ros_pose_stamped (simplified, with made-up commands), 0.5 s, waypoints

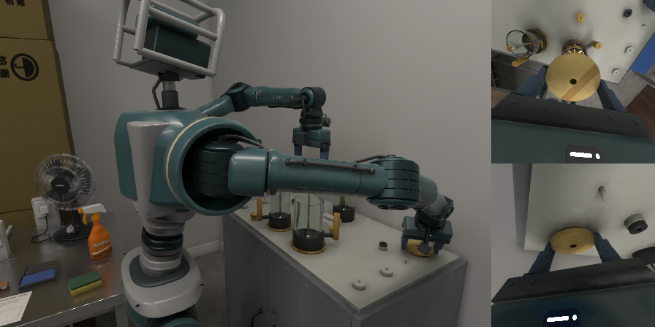R 673 -251 30, 41 34 -85, -65 76 -1, 73. L 422 -44 264, 1 1 -100, 6 -100 -1, 93. Base. Camera -146 -695 487, 46 86 -23, 88 -48 -2
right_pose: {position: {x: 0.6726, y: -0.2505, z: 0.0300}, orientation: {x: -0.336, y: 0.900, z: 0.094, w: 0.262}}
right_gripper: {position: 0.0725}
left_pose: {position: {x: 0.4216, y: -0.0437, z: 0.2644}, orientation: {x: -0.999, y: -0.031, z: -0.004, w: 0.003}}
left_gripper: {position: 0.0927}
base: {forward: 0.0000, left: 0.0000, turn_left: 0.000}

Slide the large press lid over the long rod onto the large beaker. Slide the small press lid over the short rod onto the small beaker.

right_pose: {position: {x: 0.6727, y: -0.2502, z: 0.0300}, orientation: {x: -0.336, y: 0.900, z: 0.094, w: 0.262}}
right_gripper: {position: 0.0629}
left_pose: {position: {x: 0.4164, y: -0.0492, z: 0.2339}, orientation: {x: -0.999, y: -0.032, z: -0.003, w: 0.001}}
left_gripper: {position: 0.0831}
base: {forward: -0.0001, left: 0.0000, turn_left: 0.000}
